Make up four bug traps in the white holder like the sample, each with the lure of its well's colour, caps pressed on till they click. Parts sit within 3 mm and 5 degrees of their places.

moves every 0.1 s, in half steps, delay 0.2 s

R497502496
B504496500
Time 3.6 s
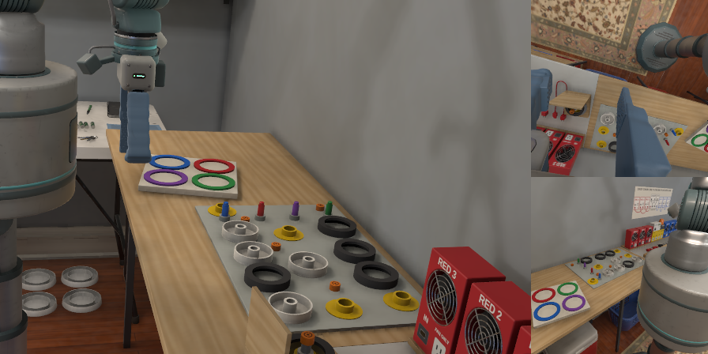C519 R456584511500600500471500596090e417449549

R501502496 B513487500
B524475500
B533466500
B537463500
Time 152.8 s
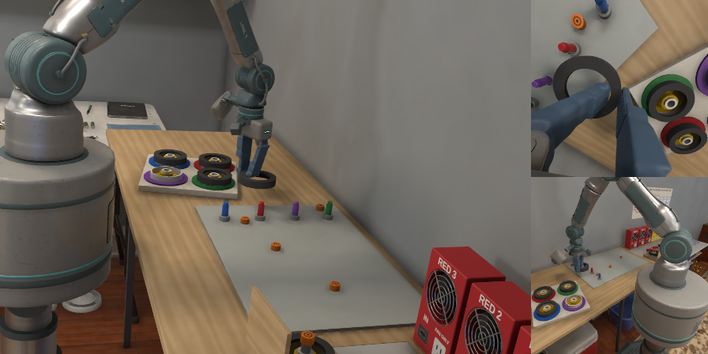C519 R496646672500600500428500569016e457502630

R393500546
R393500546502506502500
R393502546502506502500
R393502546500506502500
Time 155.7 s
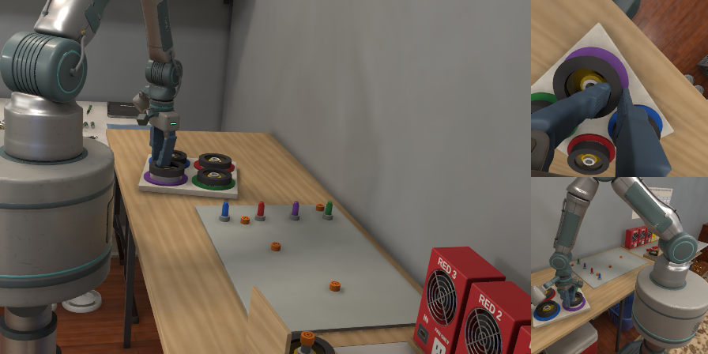C519 R442654697500600499435500576016e429504652

hold
hold
hold
R500502498
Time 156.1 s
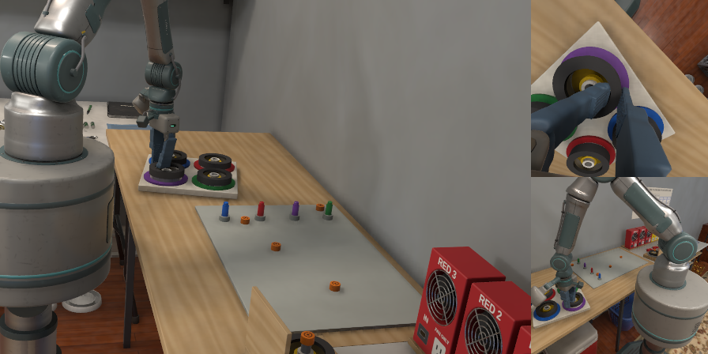C519 R442656697500600500435500576016e429504652

R500504498
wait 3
R498502498500500500510
R496502501500500500505
hold
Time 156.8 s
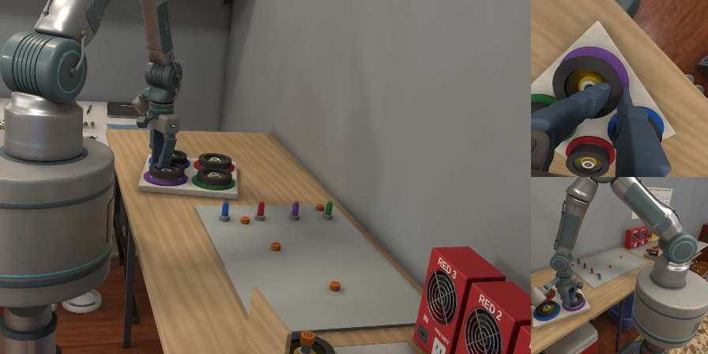C519 R442656697500600500435500576016e429504652

hold
R499500496
hold
hold
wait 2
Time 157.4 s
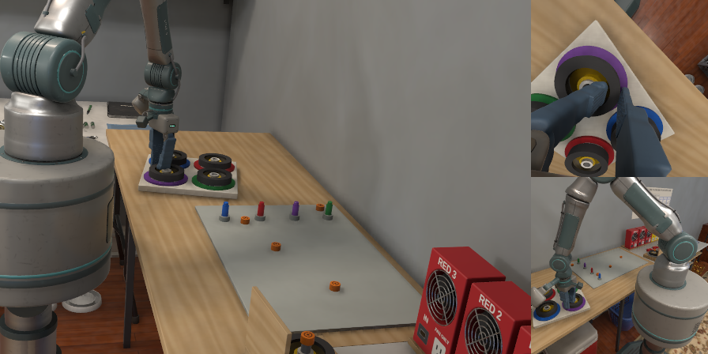C519 R442656698500600500435500576021e429505653

R499478496
R499454496
R501440496
R506444489500500500504
R524454467
R545464442
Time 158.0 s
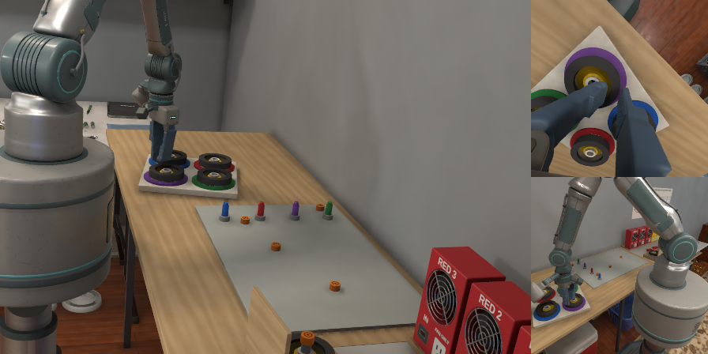C519 R442647697500600500435500576021e427498646

R565478417
R573490409
R574498405
R573500407
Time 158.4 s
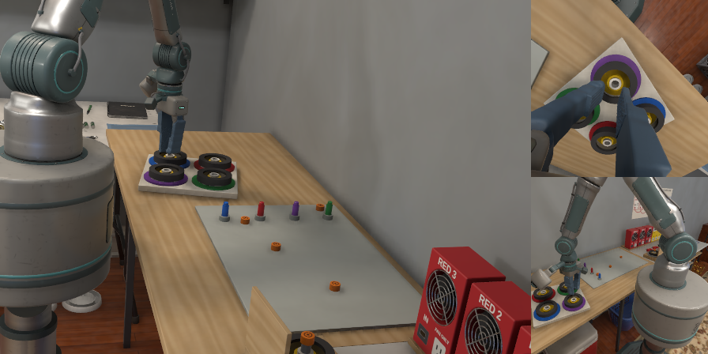C519 R454641683500600500435500576025e433492636

R573502406
R574502405
R576502405
R576504405
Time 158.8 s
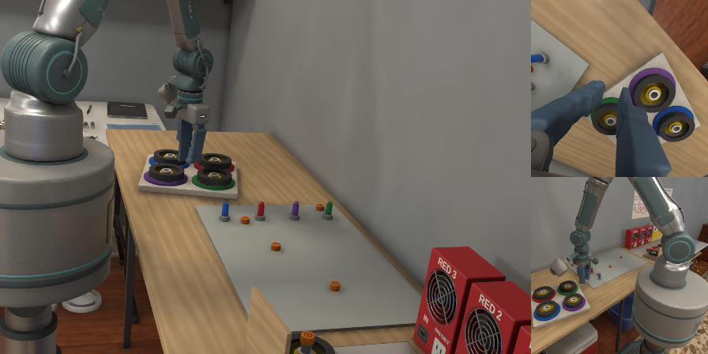C519 R467640668500600500435499576025e442490627

R575508407
R571512408
R563524420
R552536434
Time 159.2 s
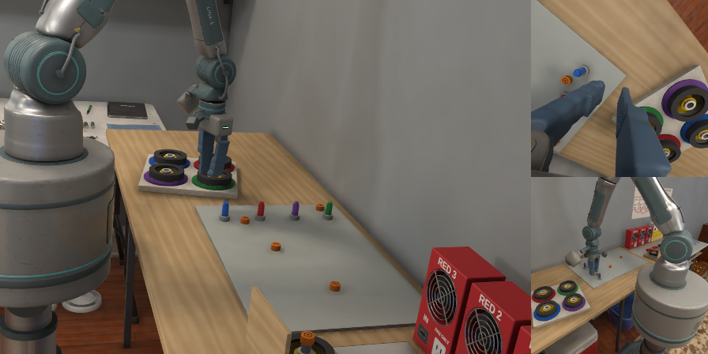C519 R482641650499600501435499576025e452491617

R531538461
R513530483
R501516496
hold
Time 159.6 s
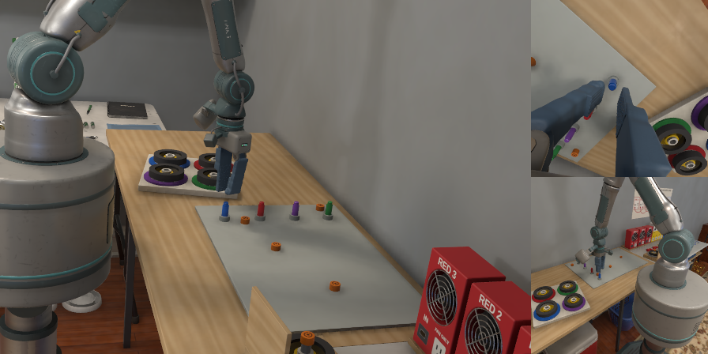C519 R491647639499600500435499576025e460495614

hold
hold
hold
hold
